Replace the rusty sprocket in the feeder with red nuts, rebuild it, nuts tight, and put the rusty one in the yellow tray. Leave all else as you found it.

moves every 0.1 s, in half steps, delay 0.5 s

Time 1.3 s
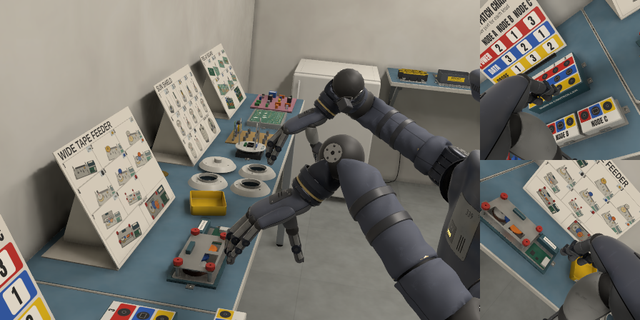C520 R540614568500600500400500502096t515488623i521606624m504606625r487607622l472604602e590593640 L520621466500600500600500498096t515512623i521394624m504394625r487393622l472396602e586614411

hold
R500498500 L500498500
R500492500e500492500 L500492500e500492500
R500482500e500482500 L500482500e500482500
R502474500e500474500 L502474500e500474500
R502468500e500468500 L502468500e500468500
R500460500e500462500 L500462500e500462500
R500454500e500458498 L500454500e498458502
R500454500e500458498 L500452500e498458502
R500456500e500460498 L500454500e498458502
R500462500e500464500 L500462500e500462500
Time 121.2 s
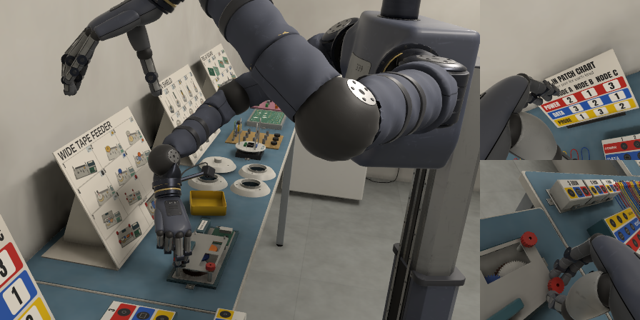C520 R476660524499600501553501415013t515533623i523561625m506561625r490541557l478541552e498588604 L458547451500600500599500511096t515512623i521394624m504394625r487393622l472396602e531541404

R501498498502390501500m500494498
R502498499502390501500t500517494i498491497m500493497
R500500500500408500500t501518493
R500498500500450500500t501519494i498489497m500491497
Rt501517495i498490497m500492498
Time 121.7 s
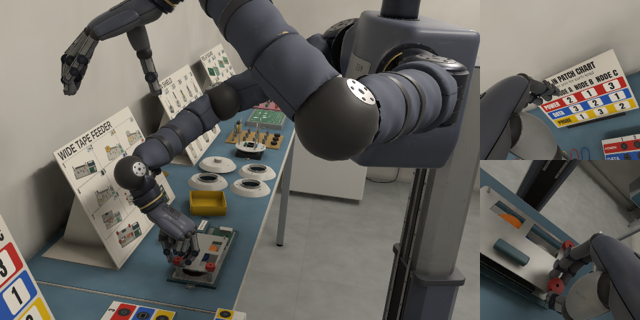C520 R476660524500600499600500503013t515532624i524560625m506560624r490543556l478542551e493583576 L457547450500600500599500511096t515512623i521394624m504394625r487393622l472396602e531541404

Rt500512496i499492497m500494498
R500500500t500511497i499493498m500495498
Rt500507498i499496499m500497499
R500500500500502500500t500502500i500499500m500499500
R500500500500510500500t500499500i500501500m500501500
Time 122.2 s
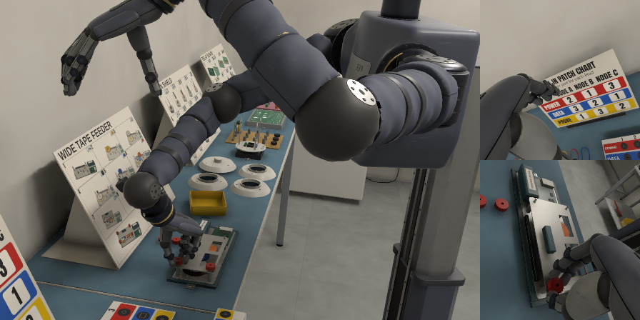C520 R476660523501600500572500569013t515532624i524561626m506560625r490543556l478542551e494581566 L458547450500600500599500511096t515512623i521394624m504394625r487393622l472396602e531541404

R500500500500528500500t500498500i500502500m500502500
R500500500500548500500t500497500i499504500m500504500
R500500500500570500500t500496500i499506500m500506500r500499501l500499501
R501500502500588500500t500497500r500499502e497512555
R501500504500598500500m500503500r500498506l501498505
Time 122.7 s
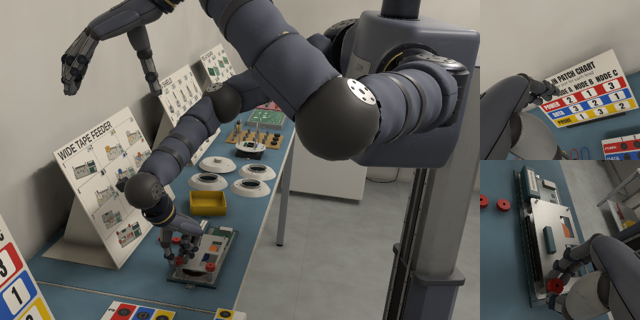C520 R476660524500600500573500568015t515531624i524561626m506561626r490543556l478542551e494581566 L458547450500600500599500511096t515512623i521394624m504394625r487393622l472396602e531541404

R499500502499602502500r500499504l501499504
R501500502498606501500r500499507l501498504e512520602
R501500502498606501500i500499499r500499505l501498503
R502500501500606500500
R502500501500606500500l500500502e535512600
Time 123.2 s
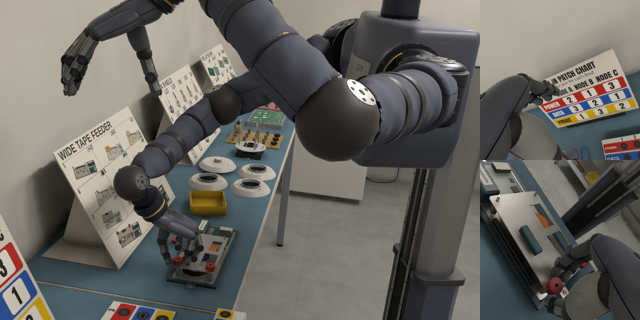C520 R476660523500600500599500513026t515526624i523567626m506567626r490542557l478541552e494585578 L458547450500600500599500511096t515512623i521394624m504394625r487393622l472396602e531541404

R502500501498602501500r500500501
R502500499498596501500
R504500499499586502500l500501501
R504500499499578502500e535516542
R504500499498576501500
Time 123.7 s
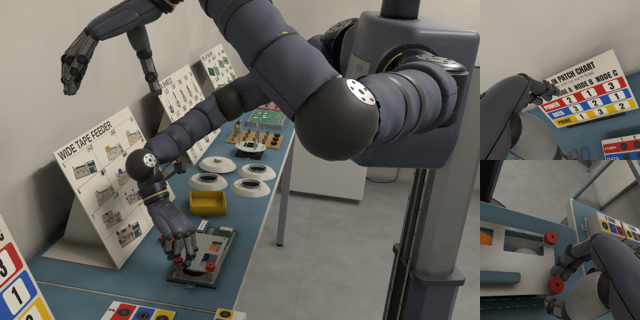C520 R476660524500600501564501423026t515526624i523567625m506568626r490540565l479538558e500589605 L458547451500600500599500511096t515512623i521394624m504394625r487393622l472396602e531541404

R504500499499578498500
R502498499500578500500
R499500498501586502500
R499500498501598502500
R499500498500606500500
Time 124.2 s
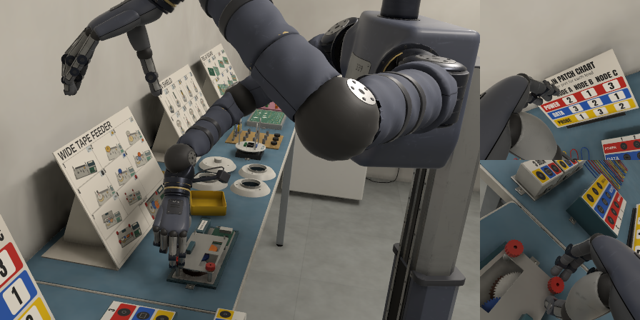C520 R476660524500600501486501401026t515526624i523567625m506568626r490540566l478539559e509593619 L458547451500600500599500511096t515512623i521394624m504394625r487393622l472396602e531541404

R499500498500608500500
R499502498502608501500
R502502499504608499500e535544388
R502500499502608499500
R501500498502606499500
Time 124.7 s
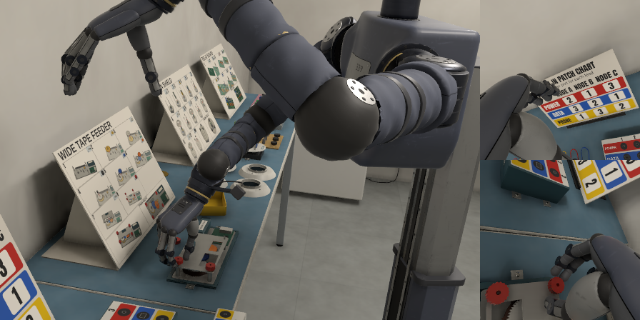C520 R477660524500600500417500444026t515526624i523567625m506568626r490540566l478539559e525611612 L458547451500600500599500511096t515512623i521394624m504394625r487393622l472396602e531541404

R503502497504578499500
R504502499504536499500e499498459
R502500499
hold
Ri500501500m500498499
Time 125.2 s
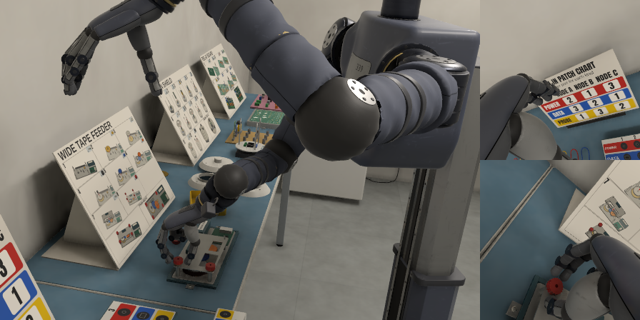C520 R476660524500600499409500541026t515526624i523567625m506568626r490540566l478539559e535622583 L458547450500600500599500511096t515512623i521394624m504394625r487393622l472396602e531541404

Rt500504500i500497500m500494499
R501500498500498500500m500495500
R500500500500492500500t500504500m500496500
R501500502500480500500t500504500i500496500m500501500
R501500502499460498500m500501500
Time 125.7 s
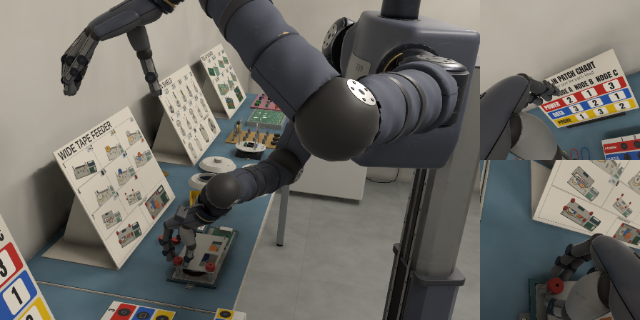C520 R476660524500600500422500563026t515526624i523567625m506568626r490540566l478539559e535622578 L458547451500600500599500511096t515512623i521394624m504394625r487393622l472396602e531541404

R501500502500436500500t500499500i500501500m500499500
R501500502500414500500t501506498i500498499m500495499r500500499l501500499e480484597
R501502502500398500500t501514495i499495498m500492497r500500497l501500497
R501500502498392499500t502520493i499491497m499490496
R500498500498390499500r500500497e454442602
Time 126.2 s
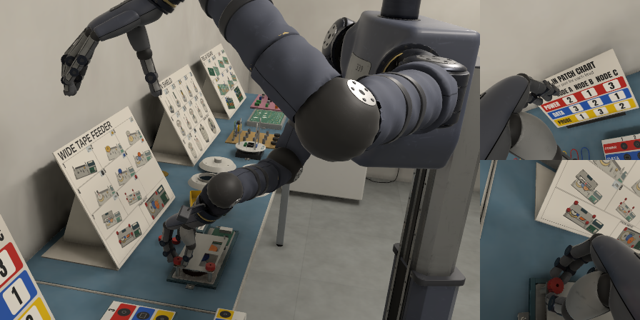C520 R477660523500600500416500554018t515531624i524563625m506564625r490540566l478539559e535622583 L458547450500600500599500511096t515512623i521394624m504394625r487393622l472396602e531541404

R500498500498390501500t500518494r500500497l501500498
R500500500500390500500m500491496l501501498
R500500500499398498500r500500497l500500498
R500498500498412499500r500500497l500500498
R500500500498420499500t500516494l500500498
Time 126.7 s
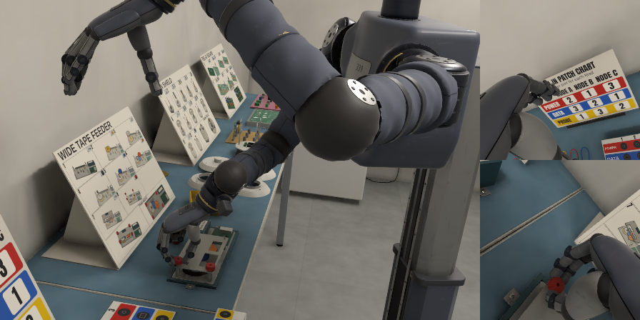C520 R477660524500600501405501469013t516534623i524562624m506562625r490540563l479539557e526612610 L458547451500600500599500511096t515512623i521394624m504394625r487393622l472396602e531541404

R500500500499422498500t500514495i499494498m500492497r500501497l500501498
R498498501499422498500t499512496i499495499m500493498e451458472
R498500501499420498500t499514495i499494498m500492497l500501499
R499500498500410500500t500516494i498493498m500491496r499501499l500501499
R499500498500400500500t500517494i498492498m500490496
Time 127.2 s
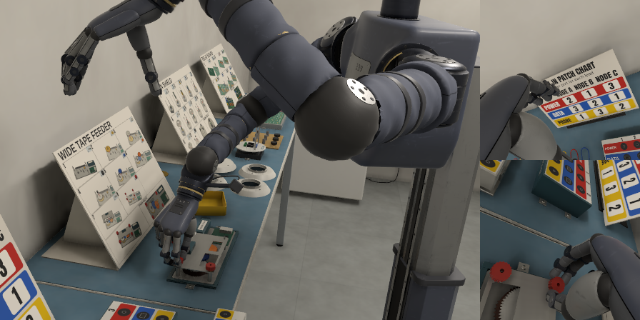C520 R477660524499600501476501403013t516534624i524562624m506561625r490540559l479540553e509593619 L457547451500600500599500511096t515512623i521394624m504394625r487393622l472396602e531541404

R499498498499394498500r499501499l500501499
R501500498499390498500r500502499
R501498498500390500500e471480392
R501498498500390500500
R501498498500390500500
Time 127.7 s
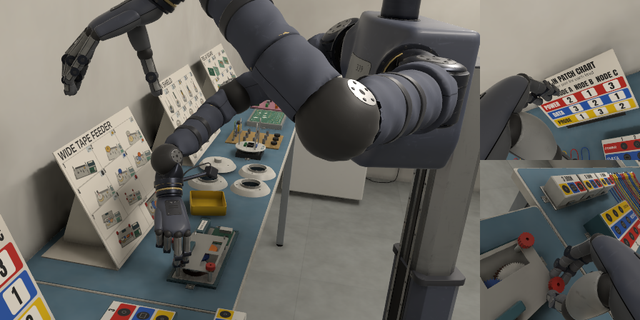C520 R476660524499600501546501411013t515534623i523562624m506562625r490541557l478541551e499588606 L458547451500600500599500511096t515512623i521394624m504394625r487393622l472396602e531541404

R501496498502390501500e495476408
R501496498502390501500
R502498499501394502500
R502498499501430502500
hold
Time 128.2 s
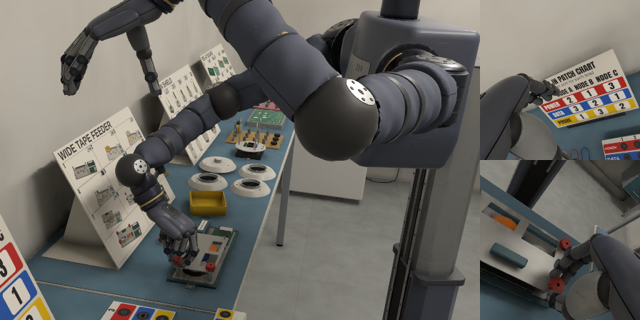C520 R476660524500600499600500494013t515533623i523562625m506561625r490543556l478542551e493584578 L457547450500600500599500511096t515512623i521394624m504394625r487393622l472396602e530541404

hold
Rt499511496i500495498m500493496
Rt499511497m500493497
R500492500
R500484500500502500500i499496499
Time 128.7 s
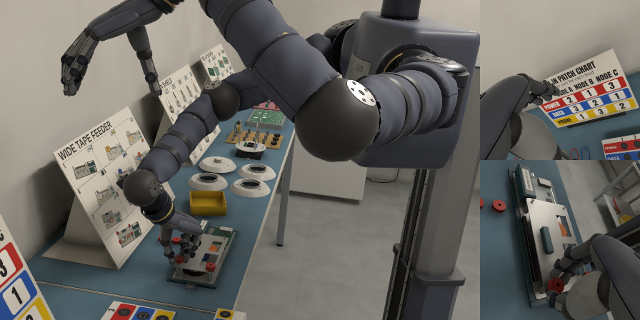C520 R476659523500600499572500569013t515533623i523562625m506562625r490543556l478542551e493580566 L458547450500600500599500511096t515512623i521394624m504394625r487393622l472396602e530541404

R501478489500524500500
R503476474500548500500
R506484448500566500500
R510498424500576500500
R510530433500578500500t502514495i499495498m500492496
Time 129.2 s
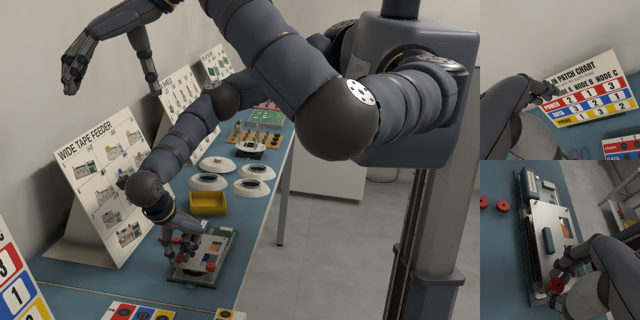C520 R476658523500600499572501569014t514533624i524561624m506562625r490543556l478542551e492579567 L458547450500600500599500511096t515512623i521394624m504394625r487393622l472396602e531541404

R506560457500578500500t502516495i499494498m500491496
R503564482498572501500t502518494i499493498m500490496
R499552498498562501500e509530539
R497536505498538501500e504516528
R499524502498514501500m499489495
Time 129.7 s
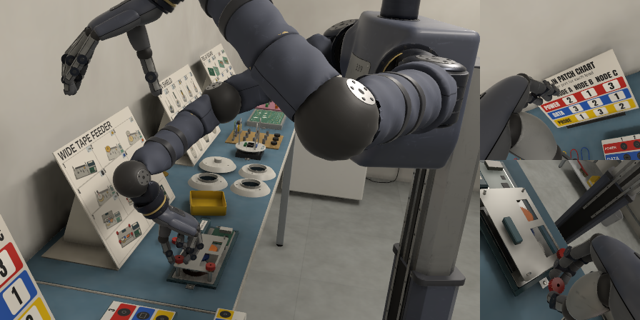C520 R478655511500600500598500522014t514533624i524561625m506562625r490543556l478542551e495582562 L458547451500600500599500511096t515512623i521394624m504394625r487393622l472396602e531541404

R502514499t501511496i499495498m499492496
R501504498501500502500m499492497
Rt501512496
Rt500515495i498494498m500492497
Rt500509497i499497499m500495498
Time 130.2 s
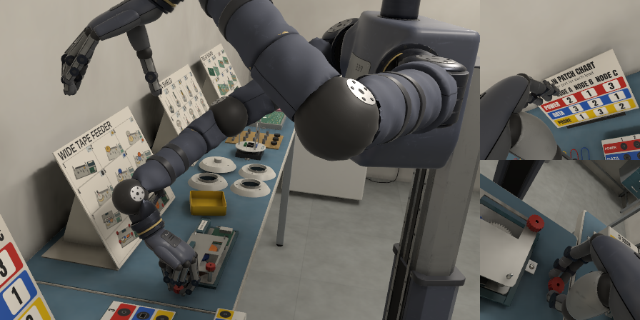C520 R478668507500600500595500470013t515534624i524561625m507562625r490543556l478542551e498589566 L457547451500600500599500511096t515512623i521394624m504394625r487393622l472396602e531541404

Rt500503499i500499500m500498499
Rt500499500i501500500m500501500
R500498500t500498500i500502500m500502500
R500496500500502500500t500497500i500503500m500503500
R500492500500512500500t500497500i500504500m500503500
